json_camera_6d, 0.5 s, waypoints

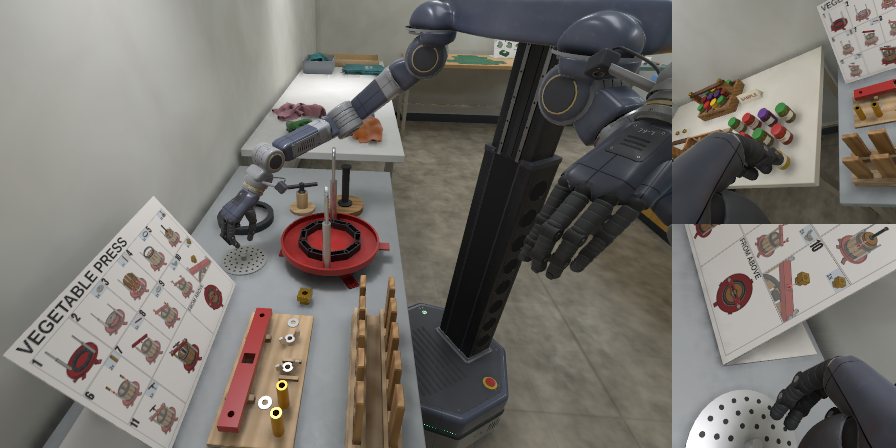R -258 43 997, -1 83 55, -76 35 -55, 26, tips 15 26 125, 23 68 125, 6 68 125, -10 40 66, -21 39 60. L 265 20 412, -1 83 55, 89 -24 38, 96, tips 15 12 123, 21 -106 124, 4 -106 125, -13 -107 122, -28 -104 102. Base. Camera 666, 1 -83 -55
{"right": {"position": [-0.258, 0.043, 0.997], "rotation": [0.655, 0.425, -0.625, -0.756, 0.354, -0.551], "gripper": 0.026, "thumb": [0.015, 0.026, 0.125], "index": [0.023, 0.068, 0.125], "middle": [0.006, 0.068, 0.125], "ring": [-0.010, 0.040, 0.066], "little": [-0.021, 0.039, 0.060]}, "left": {"position": [0.265, 0.020, 0.412], "rotation": [-0.449, -0.500, 0.740, 0.894, -0.240, 0.379], "gripper": 0.096, "thumb": [0.015, 0.012, 0.123], "index": [0.021, -0.106, 0.124], "middle": [0.004, -0.106, 0.125], "ring": [-0.013, -0.107, 0.122], "little": [-0.028, -0.104, 0.102]}, "base": [0.000, 0.000, 0.000]}

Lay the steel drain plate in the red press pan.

{"right": {"position": [-0.262, 0.077, 1.021], "rotation": [0.661, 0.423, -0.620, -0.750, 0.359, -0.555], "gripper": 0.026, "thumb": [0.015, 0.026, 0.125], "index": [0.023, 0.068, 0.125], "middle": [0.006, 0.068, 0.125], "ring": [-0.010, 0.041, 0.066], "little": [-0.021, 0.039, 0.060]}, "left": {"position": [0.266, 0.020, 0.412], "rotation": [-0.449, -0.500, 0.741, 0.894, -0.239, 0.380], "gripper": 0.096, "thumb": [0.015, 0.012, 0.123], "index": [0.021, -0.106, 0.124], "middle": [0.004, -0.106, 0.125], "ring": [-0.013, -0.107, 0.122], "little": [-0.028, -0.104, 0.102]}, "base": [0.000, 0.000, 0.000]}
